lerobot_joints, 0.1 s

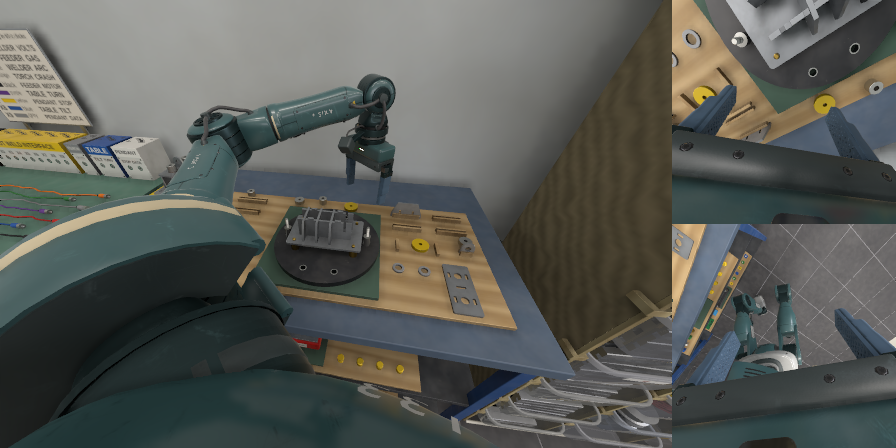R joints 124 46 -73 111 -49 116 -101, 303 -180 344, 0 0 -100, 0 -100 0, 110. L joints 95 66 -83 93 -87 103 23, 459 385 146, -2 0 -100, 8 100 0, 103. Torso joints 351. Base. Head 49 40. Camera 85 64 439, 50 58 -64, 76 -65 0
{"right_j1.pos": 124.0, "right_j2.pos": 45.5, "right_j3.pos": -73.5, "right_j4.pos": 111.3, "right_j5.pos": -49.2, "right_j6.pos": 115.7, "right_j7.pos": -100.9, "right_grip.pos": 100, "left_j1.pos": 95.0, "left_j2.pos": 65.9, "left_j3.pos": -82.6, "left_j4.pos": 93.3, "left_j5.pos": -86.9, "left_j6.pos": 102.7, "left_j7.pos": 23.0, "left_grip.pos": 94, "t1.pos": 350.9, "forward.pos": 0.0, "left.pos": 0.0, "turn_left.pos": 0.0, "pan.pos": 49.1, "tilt.pos": 39.9}

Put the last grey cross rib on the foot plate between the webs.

{"right_j1.pos": 123.9, "right_j2.pos": 45.6, "right_j3.pos": -73.5, "right_j4.pos": 111.3, "right_j5.pos": -49.2, "right_j6.pos": 115.7, "right_j7.pos": -100.9, "right_grip.pos": 100, "left_j1.pos": 93.8, "left_j2.pos": 55.6, "left_j3.pos": -83.0, "left_j4.pos": 80.5, "left_j5.pos": -89.4, "left_j6.pos": 100.5, "left_j7.pos": 37.2, "left_grip.pos": 98, "t1.pos": 351.0, "forward.pos": 0.0, "left.pos": 0.0, "turn_left.pos": 0.0, "pan.pos": 49.0, "tilt.pos": 39.9}
